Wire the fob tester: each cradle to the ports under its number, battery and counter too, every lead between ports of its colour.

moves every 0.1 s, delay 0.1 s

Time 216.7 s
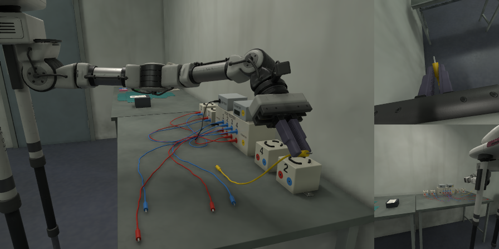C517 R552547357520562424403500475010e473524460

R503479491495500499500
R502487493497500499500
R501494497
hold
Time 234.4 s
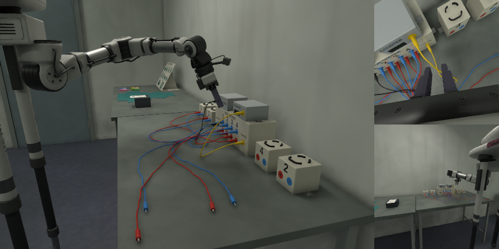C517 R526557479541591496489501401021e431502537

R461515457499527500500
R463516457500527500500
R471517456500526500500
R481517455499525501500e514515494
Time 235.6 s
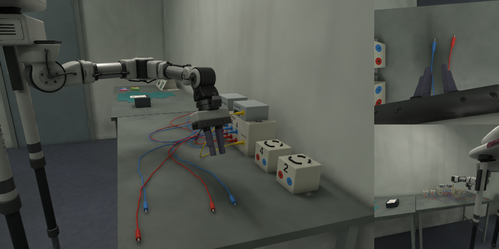C517 R522580419516591461408499460021e456521516

R518525465499518500500
R513528475499516500500
R507528487499513499500e508517479
R503525495500509499500e503511489
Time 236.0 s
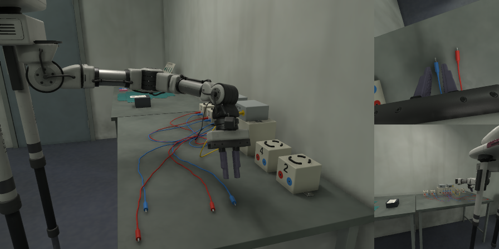C517 R529592405504591458401499489021e466533497

R501518499500506499500
R499512500500504500500
R500506500
hold
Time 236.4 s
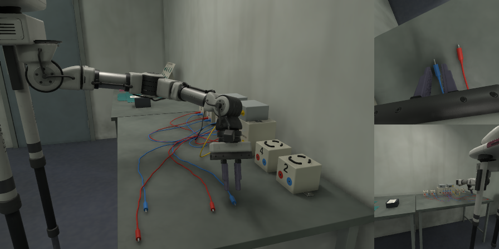C517 R529598405501591458400499495021e466536495

hold
hold
R500503501500499500500
R501507502500498500500
R502512502500497500500
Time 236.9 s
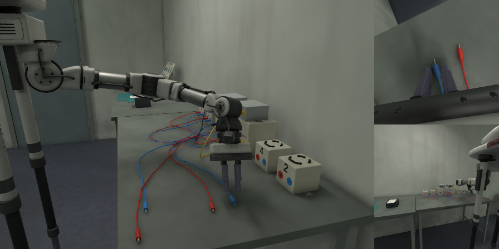C517 R529599405502591458400499494021e466536495

R502514502500496500500
R501514502500497500500
R500512501
R500509500
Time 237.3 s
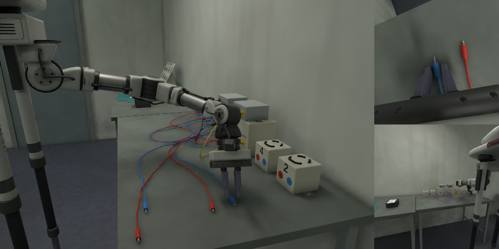C517 R529605406503591458401499490021e465539495

R500505500
R501502500
R500501500500500500479
hold
hold
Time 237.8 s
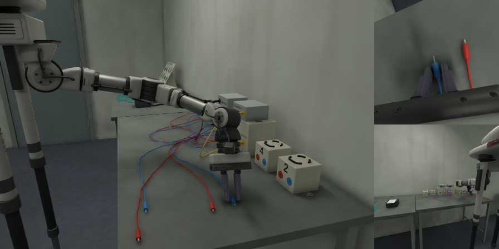C517 R529606406504590458401499490021e465541495

R500501500
hold
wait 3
R500496500500499500500
R500490500500498500500e501490503
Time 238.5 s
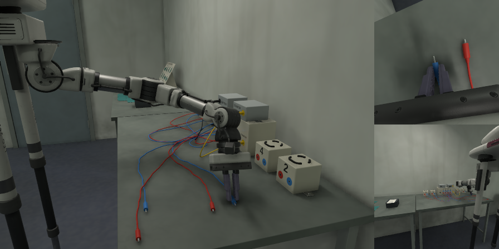C517 R530606406504590458401499490010e465540495

R501479500500497500500
R500471501500496500500
R501466502500493500500
R502466505500490500500
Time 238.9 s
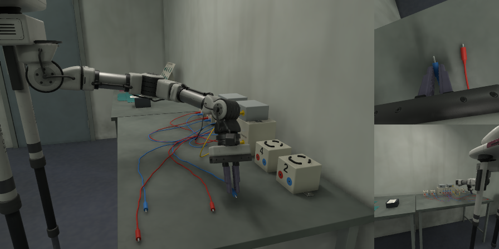C517 R530597406506591458401499484010e465534498

R504472510500487500500e497479512
R506479515500483500500
R508487520500479500500
R510493523500476500500
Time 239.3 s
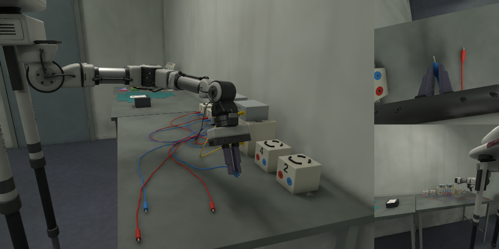C517 R532586411516591460407500463010e463526503

R511496525500475500500
R510496526500475500500e494486512
R509497526500475500500
R510498527500474500500
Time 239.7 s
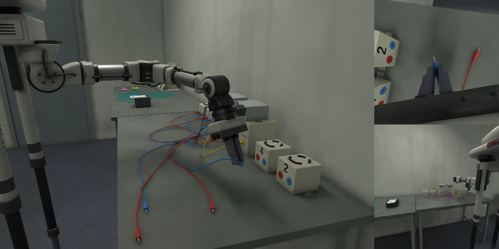C517 R536584422529591469427500431010e460521509

R510500526500474500500
R510501526500474500500
R509503526500475500500e498493503
R509504526500475500500e499491501
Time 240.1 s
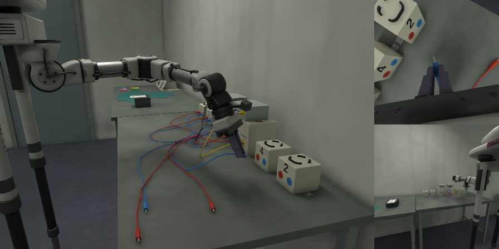C517 R540584432538591480454500411010e459520511

R509503527501475500500
R509505526501475500500
R510507523500476500500
R511512520500479500500
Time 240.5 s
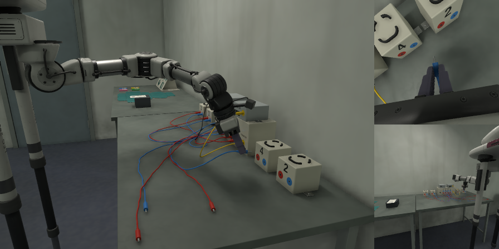C517 R545586444542591498494500400010e459518511

R512518516500483500500
R513522511500486500500e507511489
R513523508500490500500e507510488
R512522504500493500500e507510487
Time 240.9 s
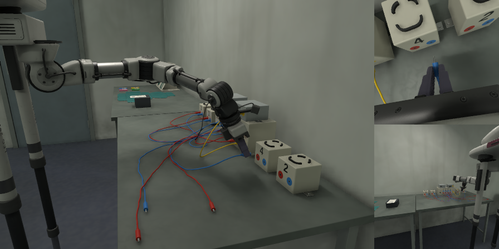C517 R549592450541591507517500401010e461521508

R509516503500495499500
R506510501500497499500
R502506501
hold
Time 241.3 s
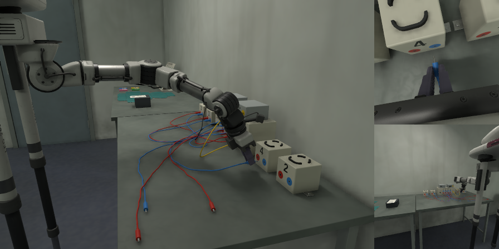C517 R554600451541590511525500403010e463525503

hold
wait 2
R503499499
R507499499
R510499499
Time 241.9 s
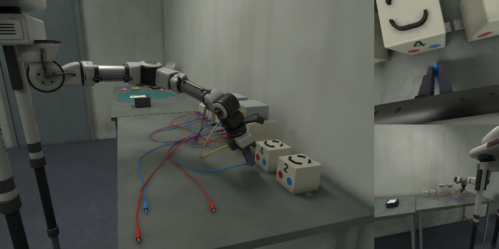C517 R554600451541590511525500403010e464526502

R510500499
R510500501
R509500502
R508500502
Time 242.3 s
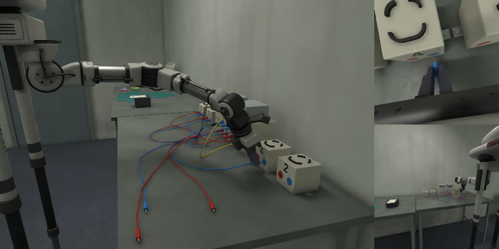C517 R558600451541590511524500403010e465527500

R508500503
R510500503
R510500503
R511500503
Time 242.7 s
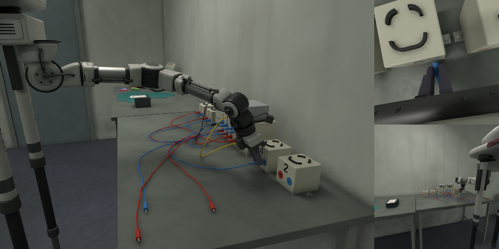C517 R561600452540591510524500403010e466527498

R511500503
R508500503
hold
hold
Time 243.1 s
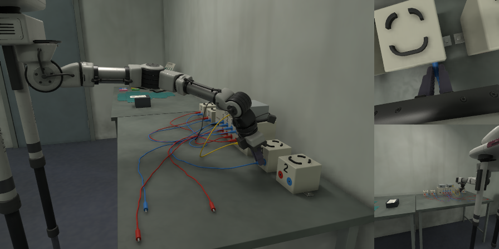C517 R562600452539591511525501403010e466528496

R503500501
R499500500e498494505
Re498494504
R499500500
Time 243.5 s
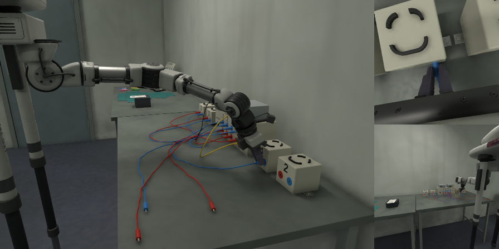C517 R562600452541590511524500403010e466526498

hold
hold
R499500500500499500510
hold
hold
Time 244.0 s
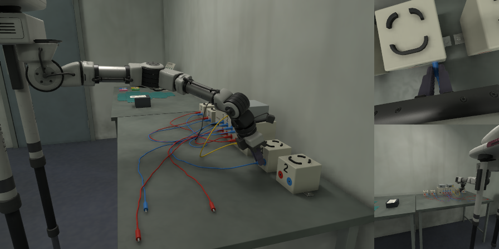C517 R562600452542590511525500403010e466526498

hold
hold
hold
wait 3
R496496499500501500500
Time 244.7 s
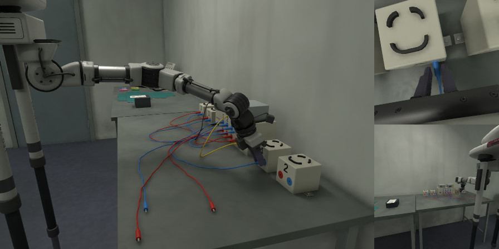C517 R562600452542590511525500403020e466526498

R492491498500502500500
R487484496500503500500
R482479494500505500500
R477475491500508500500
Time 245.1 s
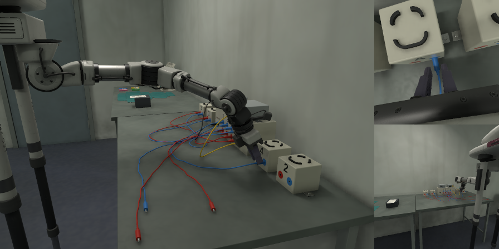C517 R557595451542590509522500402020e464523503

R475476488500510501500
R476479484500514501500e491485515
R477485479500518501500e493488511
R479490476500521500500e494492509
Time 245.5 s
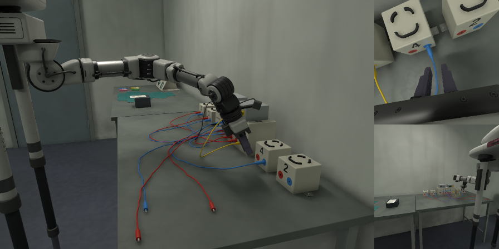C517 R547585445543590502504500400020e460517509

R481494472500524500500
R482495471500525501500
R482496470500525501500
R481497471500525500500e499503502
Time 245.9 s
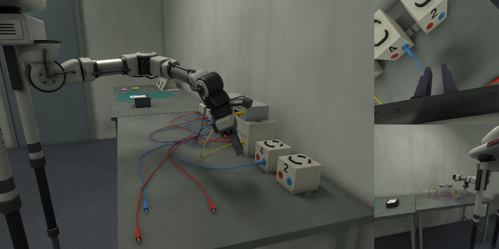C517 R538582433540591487469500405020e459517511

R481497471499526500500e500501500
R481499471499526501500
R480501471500525501500
R480503471500525500500
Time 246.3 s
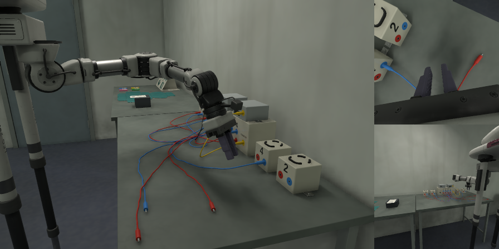C517 R530582421532591472436499423020e460519510

R480504471500526500500
R481504471500526500500e506508490
R481505472500525500500e506507489
R481507474500524500500e507508487
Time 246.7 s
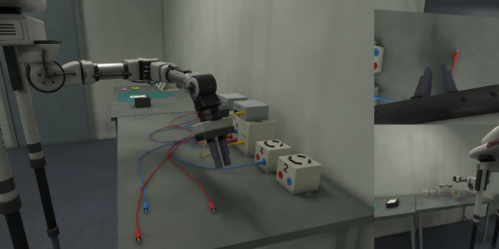C517 R521583408519591463412499453020e462522506

R483510477500523500500
R487515482500521500500
R491519487499517500500
R494524493500513500500
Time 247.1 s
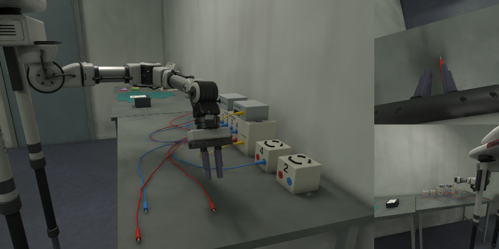C517 R515587400508591459402499480020e464527502

R497524497500510500500
R499518499500506500500e501509495
R500512500500503501500e499504499
hold
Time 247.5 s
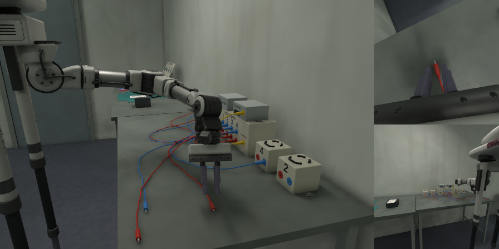C517 R513597398501591458400499496020e465533499

R500502501500501500500
hold
R500500500
R500501500500499500500
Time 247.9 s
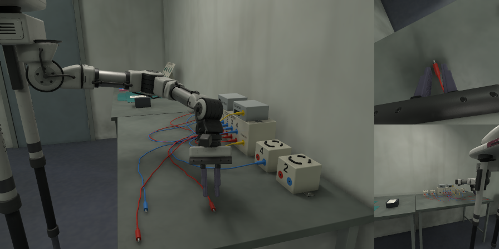C517 R513598398500590457400499498020e465534499

R501503500500498500500
R501507500500496500500
R501512501500495500500
R502515501500494500500
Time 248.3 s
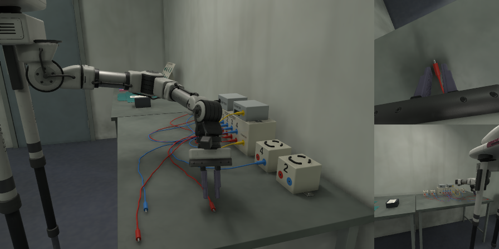C517 R514600398502590457400499494020e465535499

R502514501500495500500
R501511500
R500508500
R500505500
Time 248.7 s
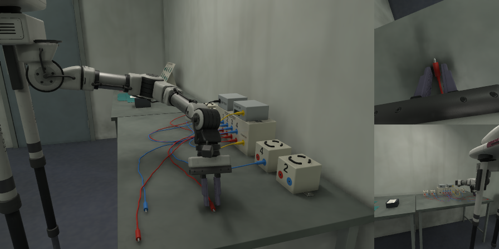C517 R514606398504590458401499488020e464538499

R500503500
hold
R500501500500500500480
hold
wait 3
